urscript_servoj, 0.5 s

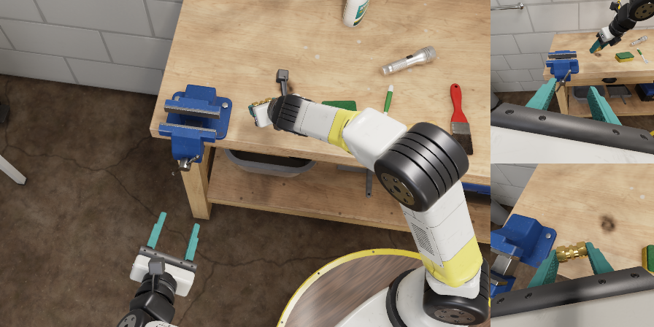R joints -39 29 -37 114 147 -9 54, 684 -131 121, 59 -14 -80, -25 -97 -1, 51. L joints 42 1 3 131 70 61 32, 505 227 247, 64 -62 -45, -76 -60 -25, 60. Camera 165 307 1261, 33 -24 -91, -59 -81 0
servoj([-0.6832, 0.5055, -0.6436, 1.9947, 2.5594, -0.1641, 0.9497]) # right
rq_move(136) # right
servoj([0.7371, 0.0183, 0.0576, 2.2917, 1.2269, 1.0695, 0.5542]) # left
rq_move(116) # left

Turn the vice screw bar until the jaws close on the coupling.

servoj([-0.2814, 0.7175, 0.0299, 1.1975, 2.7956, -1.1255, 1.0586]) # right
rq_move(159) # right
servoj([0.5436, 0.2268, 0.2002, 2.2081, 1.4694, 0.6212, 0.7516]) # left
rq_move(255) # left
